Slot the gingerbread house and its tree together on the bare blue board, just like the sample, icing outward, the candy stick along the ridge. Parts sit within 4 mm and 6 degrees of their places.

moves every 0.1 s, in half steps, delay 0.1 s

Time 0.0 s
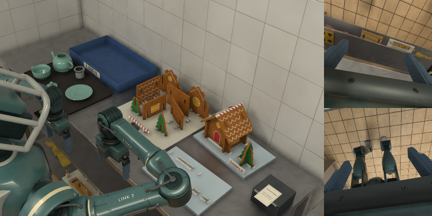C538 R466740480500600500572500431110e512696423 L410752524500600501427500568110e346707563

hold
R500494500 L500494500
R500482500e500482500 L500480500e500482500
R500464500e500464500 L500464500e500464500
R500452500e500454500 L500452500e500454500
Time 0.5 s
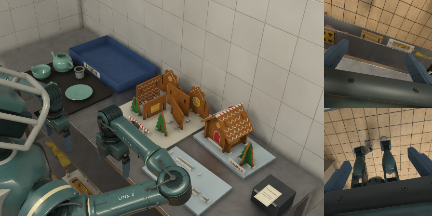C538 R466737480500600500572500431110e512694423 L410749524500600501427500568110e347706563

R500450500e500454500 L500450500e500454500
R500454500e500456500 L500454500e500456500
R500460500e500458500 L500462500e500458500
R500476500e500468500 L500476500e500468500
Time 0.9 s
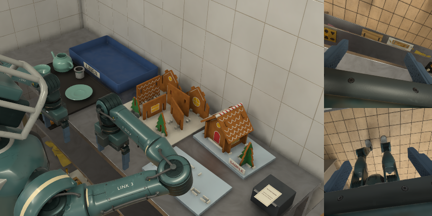C538 R466727480500600500572500431110e512684423 L410739524500600501427500568110e347696563

R500492500
hold
hold
hold
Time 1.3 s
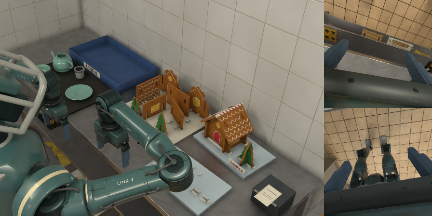C538 R466725480500600500572500431110e512680423 L410737524500600501427500568110e346692563

hold
B500501498
B502503493
B504506484
B505509474
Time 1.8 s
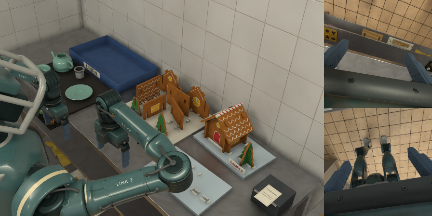C538 R466725480500600500571500430110e512680422 L410737525500600501428500569110e347692564

B507513464
B509516456
B512519448
B513521441
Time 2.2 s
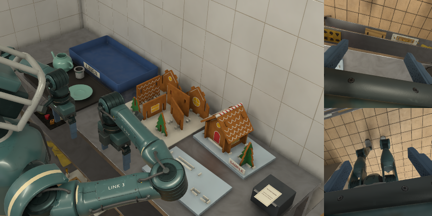C538 R469725477500600500561500421110e507680413 L420737529500600501438500578110e363692577

B515524434
B516525430
B517527425
B517528421
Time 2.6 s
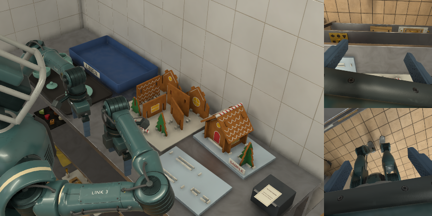C538 R472725473500600500546500411110e499680404 L433737532501600501452500588110e382692588

B518529418
B519529417
B519530416
B519530416
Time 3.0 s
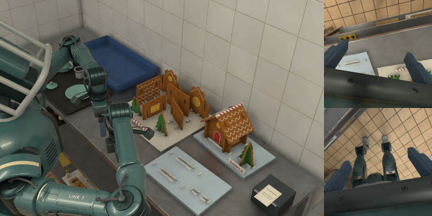C538 R475725466500600500524500403110e485680393 L451737533501600500475500597110e415692599

B518529419
B518528421
B517526427
B515524433
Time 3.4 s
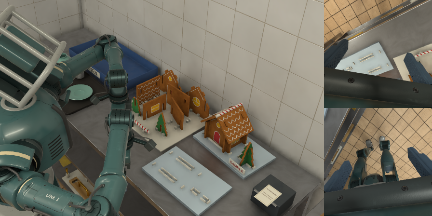C538 R476725458500600500500500400110e469680385 L469737529501600500499500600110e450692602

B514522438
B512520444
B510518451
B508515460
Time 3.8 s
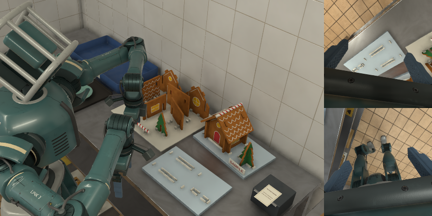C538 R476725453500600500482500402110e455680382 L482737524501600500517500599110e477692599

B507511469
B505508478
B503505487
hold
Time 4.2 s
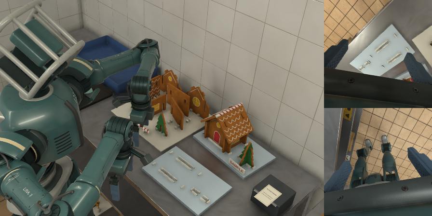C538 R476725450500600500473500404110e447680382 L488737520501600500525500597110e492692595

hold
hold
hold
hold
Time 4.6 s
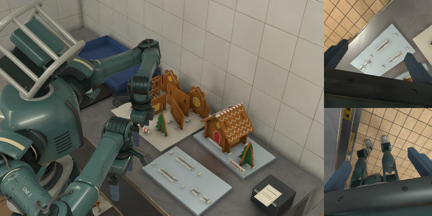C538 R476725450500600500473500404110e447680382 L488737520501600500525500597110e492692595

L500500500500500500467
hold
hold
hold
hold
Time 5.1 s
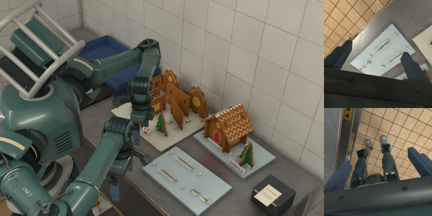C538 R476725450500600500473500404110e447680382 L488737520501600500525500597092e492692595

hold
L500500500500500500467
hold
hold
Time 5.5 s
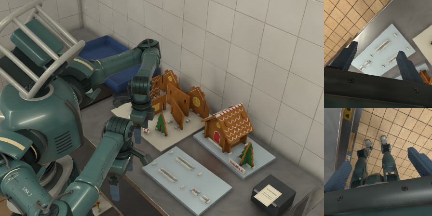C538 R476725450500600500473500404110e447680382 L488737520501600500525500597074e492692594

hold
hold
hold
hold
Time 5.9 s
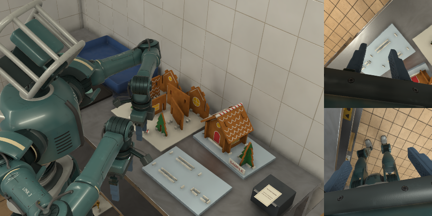C538 R476725450500600500473500404110e447680382 L488737520501600500525500597044e492692594

hold
L501486504
L506468510500498500500
L514452525499490498500
L521444543499478498500
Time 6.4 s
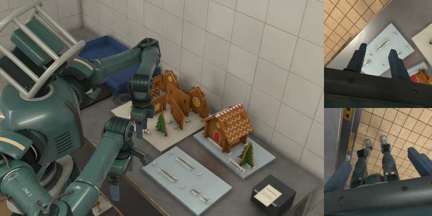C538 R476725450500600500473500404110e447680382 L488734521501600500525500597044e491691595

L532448569501462497500
L540458590501450497500
L544478601500444496500
L544496607502440495500
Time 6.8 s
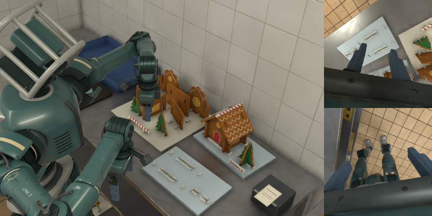C538 R476725450500600500473500404110e447680382 L494723535503600500500500600044e482689606

L544510607502440495500
L544516605502440495500
L542522606502440495500
L540524607505440496500
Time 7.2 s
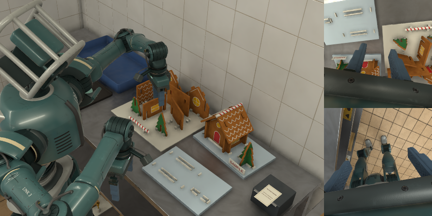C538 R476725450500600500473500404110e447680382 L504724558505600502457500590044e466693618

L540526607505440496500
L540526607505440496500
L539520609505440496500
L537512610506442498500
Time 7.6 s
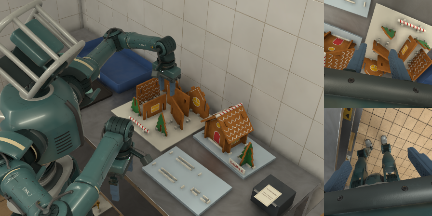C538 R476725450500600500473500404110e447680382 L512729581506600507422500563044e454695624

L533506610506442498500
L531502612506440498500
L529500611506440498500
L529502611506442498500
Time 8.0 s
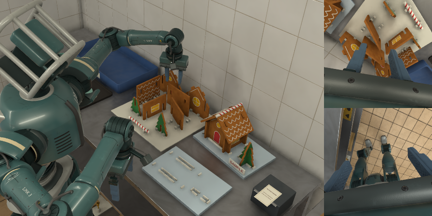C538 R476725450500600500473500404110e447680382 L519731605502599512403499523044e450696625

L529504611506440500500
L528508609506442500500
L529512611506442500500
L531514610506442500500
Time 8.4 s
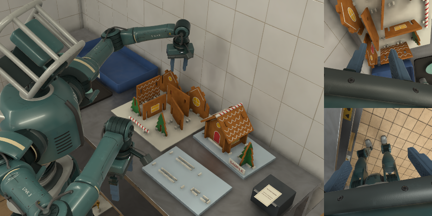C538 R476725450500600500473500404110e447680382 L524732629496599516402499480044e453696624

Re501500502 L529520600506446500500e557492475
L525526591505450502500
L522532577504460500500
L519546564504474500500
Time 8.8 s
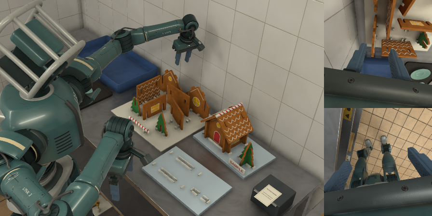C538 R476725450500600500473500404110e447680382 L529737653487598515421499439044e469695617

L515548544504486499500
L510540520
L508526503502500499500
hold
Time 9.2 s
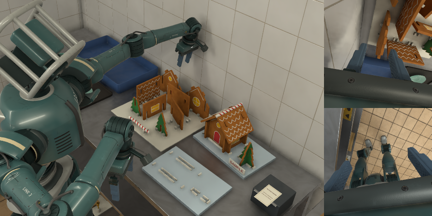C538 R476725450500600500474500404110e447680382 L531746660486598515427500432044e475696613

L504502499
hold
L500500500500500500482
L493502503497500499500
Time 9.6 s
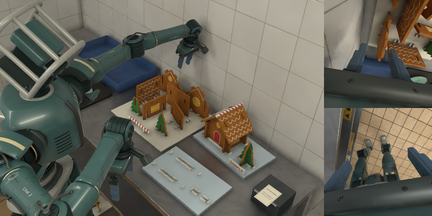C538 R476725450500600500473500404110e447680382 L531747660486598516427500432044e475697612

L484506508497500497500
L470512516493502492500
L459518521487502490500
L451522524484502487500
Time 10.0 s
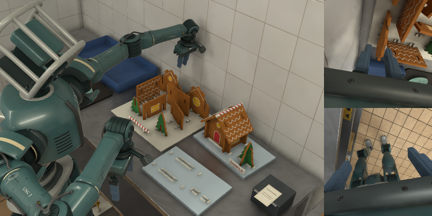C538 R476725450500600500473500404110e447680382 L528748662489598513426500432026e471697616

L452526521483504485500
L462530517487504488500
L476536510491502493500
L491540504494500496500
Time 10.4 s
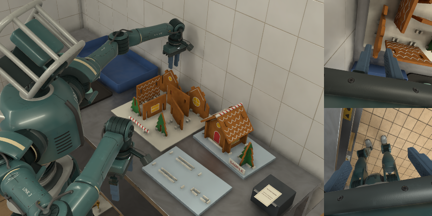C538 R476725450500600500473500404110e447680382 L519754667498600503425500434026e458698622

L496540501
L498534501
L500530500
L500520500
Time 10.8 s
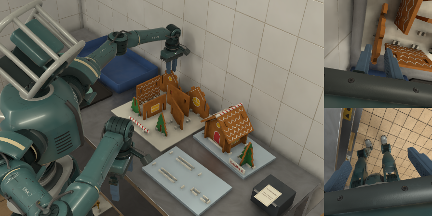C538 R476725450500600500473500404110e447680382 L517762667500600500425500434026e458699622

hold
hold
L500500500500500500482
L500500500
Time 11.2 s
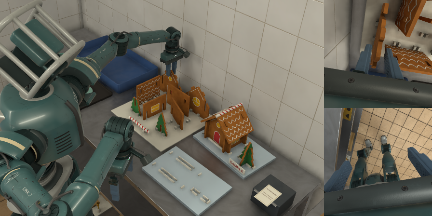C538 R476725450500600500473500404110e447680382 L517764667500600500425500434026e458700622

hold
hold
hold
hold
L500490500
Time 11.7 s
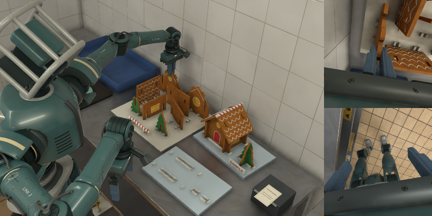C538 R476725450500600500473500404110e447680382 L517764667500600500425500434008e458700622

L500478500
L500464500
L500454500
L503434497
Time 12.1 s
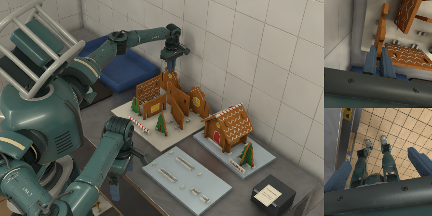C538 R476725450500600500473500404110e447680382 L517759667500600500425500434008e457699623

L505416491
L508400477
L512400459
L517416433
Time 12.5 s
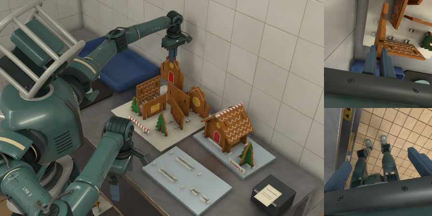C538 R476725450500600500473500404110e447680382 L518741664500600500425500434008e457697623

L520440410
L520466393
L518482381
L512494373498498501500
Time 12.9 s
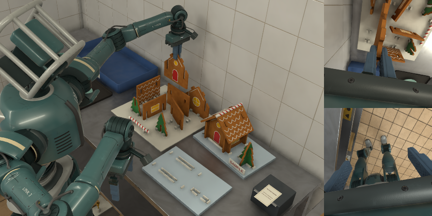C538 R476725450500600500473500404110e447680382 L523729645500600501425500434008e454695624

L509500370
L508504372
L505506371
L501506371
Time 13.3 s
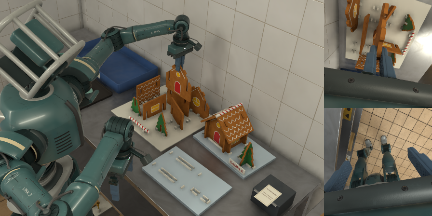C538 R476725450500600500473500404110e447680382 L524729618500600501426501433008e453696624

L498504370
L493504374
Re500502500 L491502373e539496485
L487500374498498501500e543492479
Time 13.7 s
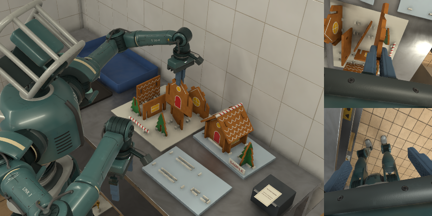C538 R476725450500600500473500404110e447680382 L524730591500600501426501433008e458696622

L485498375
L480502374
L477506376
L476518378
